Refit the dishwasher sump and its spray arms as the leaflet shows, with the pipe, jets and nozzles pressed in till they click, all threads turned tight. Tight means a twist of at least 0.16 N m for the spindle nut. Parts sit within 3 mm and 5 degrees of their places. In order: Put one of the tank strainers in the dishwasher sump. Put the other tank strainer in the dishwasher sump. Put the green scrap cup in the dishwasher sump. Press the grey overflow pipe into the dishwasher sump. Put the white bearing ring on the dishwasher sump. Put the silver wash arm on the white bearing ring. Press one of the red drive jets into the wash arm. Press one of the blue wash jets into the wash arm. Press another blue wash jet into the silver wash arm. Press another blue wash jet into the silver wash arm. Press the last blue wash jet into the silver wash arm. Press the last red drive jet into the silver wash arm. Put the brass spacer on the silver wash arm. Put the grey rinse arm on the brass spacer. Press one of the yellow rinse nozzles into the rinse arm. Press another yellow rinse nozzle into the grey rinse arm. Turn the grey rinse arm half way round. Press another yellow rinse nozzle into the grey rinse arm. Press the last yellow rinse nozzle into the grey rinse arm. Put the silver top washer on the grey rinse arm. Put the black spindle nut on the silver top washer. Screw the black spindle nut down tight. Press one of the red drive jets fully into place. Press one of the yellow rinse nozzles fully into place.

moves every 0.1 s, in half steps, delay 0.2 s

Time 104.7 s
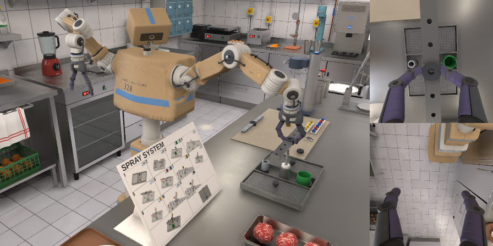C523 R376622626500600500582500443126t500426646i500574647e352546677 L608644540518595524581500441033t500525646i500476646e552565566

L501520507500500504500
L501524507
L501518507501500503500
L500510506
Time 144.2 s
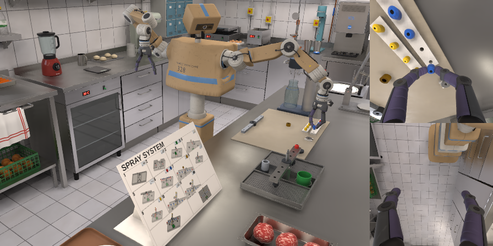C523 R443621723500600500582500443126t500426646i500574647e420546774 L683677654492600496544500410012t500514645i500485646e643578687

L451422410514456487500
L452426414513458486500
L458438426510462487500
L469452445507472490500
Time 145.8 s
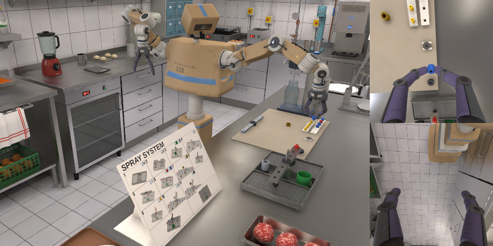C523 R440621718500600500583500444126t500426646i500574647e417546771 L664651621508599510581500441012t500514645i500485646e621569660

B540500500
B543500501
B546500501
B548500500
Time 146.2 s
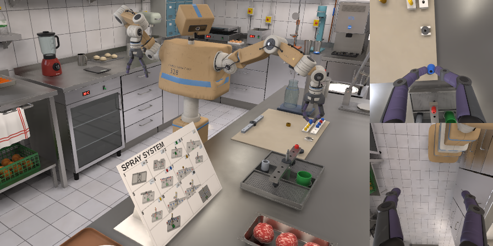C523 R431622705500600500583500444126t500426646i500574647e409546758 L655651608508599510581500441012t500514645i500485646e612569648

B550500500
B551500501
B549499501
B548499500
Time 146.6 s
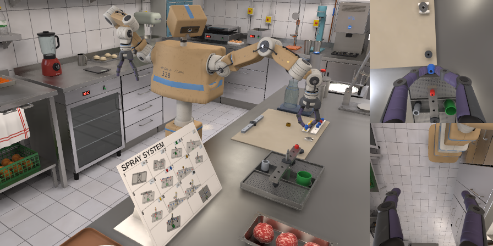C523 R420621688500600500583500444126t500426646i500574647e398546742 L644651591508599510581500441012t500514645i500485646e601569632

B546500500
B542500500
L501498503 B538500501
B534500501
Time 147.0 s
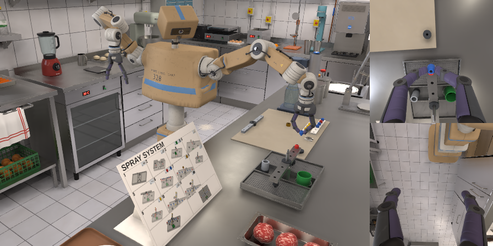C523 R408622672500600500583500444126t500426646i500574647e386546725 L633651575508599510581500441012t500514645i500485646e590569616

B529500500
B522500500
B516500500
B510500500
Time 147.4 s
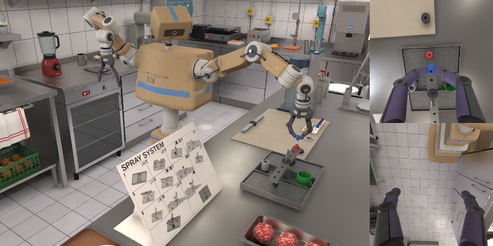C523 R401622660500600500583500444126t500426646i500574647e378546713 L625652564508599511581500442012t500514645i500485646e582569604

hold
hold
hold
hold
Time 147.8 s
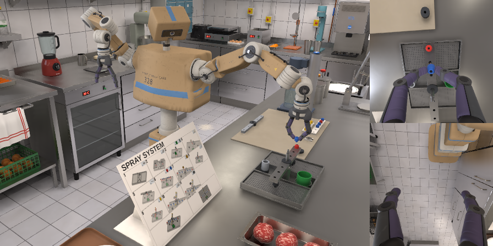C523 R399621658500600500583500444126t500426646i500574647e375546710 L624652561508599510581500442012t500514645i500485646e579569600

hold
L497516503502500501500
L497534503504498500500
L497542503504498500500
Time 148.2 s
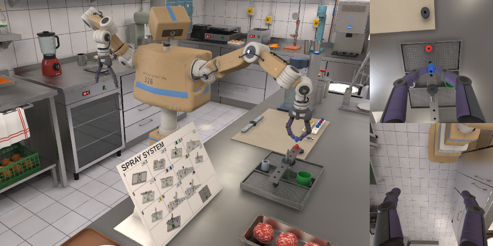C523 R399622658500600500583500444126t500426646i500574647e375546709 L624652561508599511581500442012t500514645i500485646e579569600

L499536502
L499518502500500500500
hold
hold
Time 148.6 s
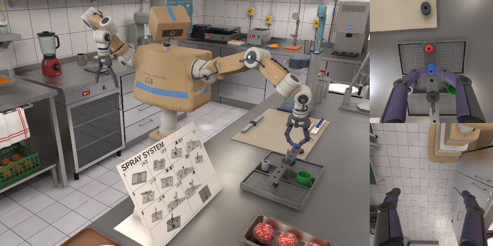C523 R399621658500600500583500444126t500426646i500574647e375546709 L623661561507599514582502442012t500514645i500485646e580574597

hold
hold
hold
hold
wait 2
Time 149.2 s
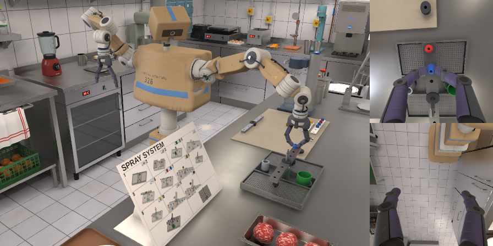C523 R399621658500600500583500444126t500426646i500574647e375546709 L623661561507599514582502442012t500514645i500485646e580575597

L497496503
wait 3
L496504505502498501500t500476487i500535480
L494512504502494501500t500475486i500537478
L494514504t500474486
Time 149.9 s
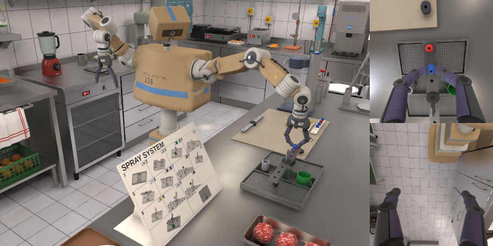C523 R399621658500600500583500444126t500426646i500574647e375546709 L623661561507599514582502442012t500514645i500485646e580575597

L498512506
L498508504
L498506504
L498506504
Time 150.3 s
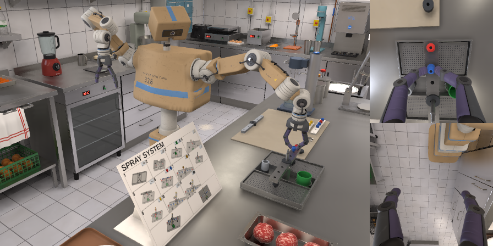C523 R399622658500600500583500444126t500426646i500574647e375546709 L622664561507599515583503445012t500513645i500485646e580577596

L498504504
L499500502
L497500501
L497498501
